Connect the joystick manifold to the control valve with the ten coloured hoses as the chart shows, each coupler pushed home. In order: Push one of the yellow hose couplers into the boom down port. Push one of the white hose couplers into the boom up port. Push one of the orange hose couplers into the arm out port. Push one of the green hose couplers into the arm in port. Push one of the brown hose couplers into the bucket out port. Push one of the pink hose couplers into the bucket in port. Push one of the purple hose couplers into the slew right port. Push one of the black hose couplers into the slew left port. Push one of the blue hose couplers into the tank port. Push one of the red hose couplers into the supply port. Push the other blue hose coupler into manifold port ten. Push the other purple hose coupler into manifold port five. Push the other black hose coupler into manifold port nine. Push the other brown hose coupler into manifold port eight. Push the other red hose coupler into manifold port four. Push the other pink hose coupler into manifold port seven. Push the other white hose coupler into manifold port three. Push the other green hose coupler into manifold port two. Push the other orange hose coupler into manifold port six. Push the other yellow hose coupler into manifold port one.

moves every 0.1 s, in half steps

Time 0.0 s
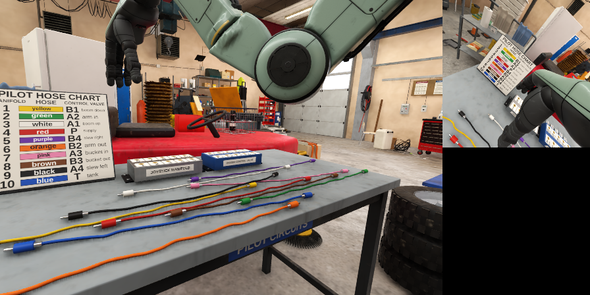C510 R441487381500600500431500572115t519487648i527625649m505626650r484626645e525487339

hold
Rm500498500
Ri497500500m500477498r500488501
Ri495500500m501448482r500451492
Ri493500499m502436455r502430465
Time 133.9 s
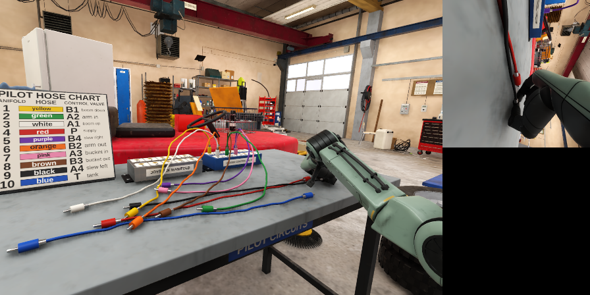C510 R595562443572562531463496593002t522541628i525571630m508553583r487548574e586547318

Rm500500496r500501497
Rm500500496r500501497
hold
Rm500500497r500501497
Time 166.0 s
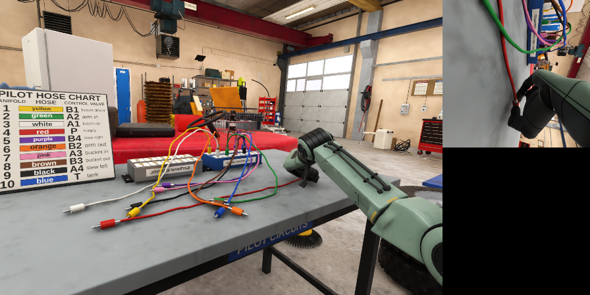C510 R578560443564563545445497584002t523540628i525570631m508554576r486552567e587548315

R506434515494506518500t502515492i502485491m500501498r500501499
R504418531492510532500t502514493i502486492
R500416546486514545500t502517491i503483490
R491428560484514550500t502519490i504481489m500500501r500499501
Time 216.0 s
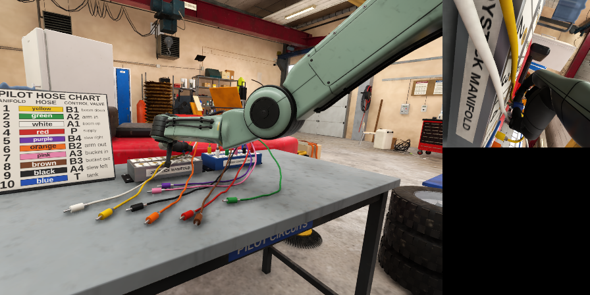C510 R462544469554536576418503558002t519539628i527566632m508554574r486552566e525503360

R502508499t504513495i501486492
Rt504515494i500484490
Rt505518492i502482488
Rt506520491i505480487
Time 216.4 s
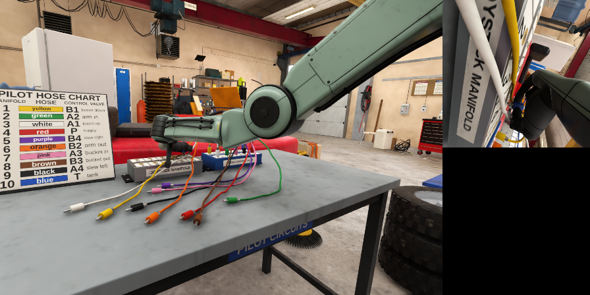C510 R462545469554536576418503557002t518539628i526566632m508554575r486552567e525503360

Rt506522490i503478485
R502506499t507523488i505477483
hold
R502502499
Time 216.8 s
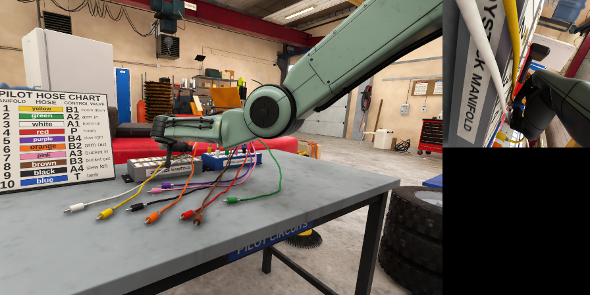C510 R462545469554536576418503557002t518539628i525566632m508554575r486552567e525503360

R502492499i505477484
R503486501
R506490508t506520491i504480487
R508500510t505516494i503483490m500500499r500500499
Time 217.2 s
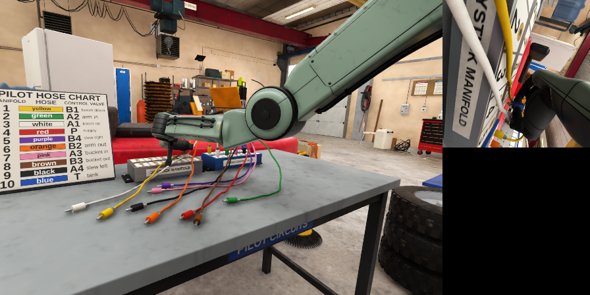C510 R463543470554536576418503557002t518539628i525566632m508554575r486552567e525504360

R504506505t505512496i502487493
R501510502
R500510500m500500501
R500508500
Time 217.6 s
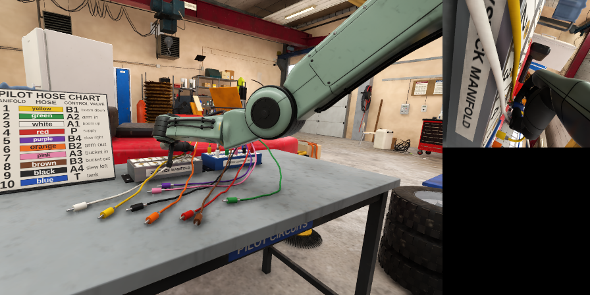C510 R463545470555536576418503558003t519538629i524566633m508554575r486552566e525503361

R500508500t504514494i503486491r500500501
Rt505516493i504484489
Rt506518492i504482488
Rt506520491i505480487
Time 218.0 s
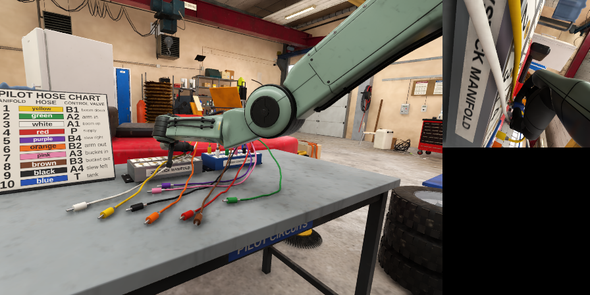C510 R463545470554536576418503558002t518539628i525566632m508554575r486552567e525503361

Rt506523488i505477484
R502498499t506524488
R501488497t507524488
R500488494t507522489
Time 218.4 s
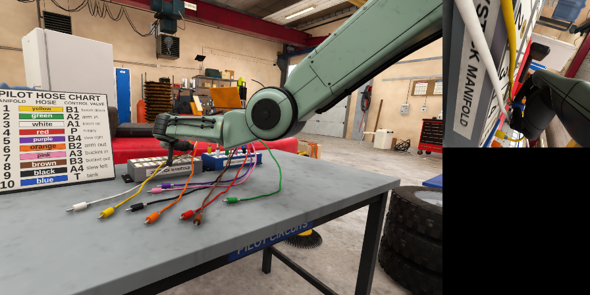C510 R463543470554537576418503557002t518539628i525566632m508554575r486552567e526504360

R499494487t506518492i504481488m500500499r500500499
R500502489t505514495i503485491m500500498
R498510496t505512496i503487493m500500499
R500512500
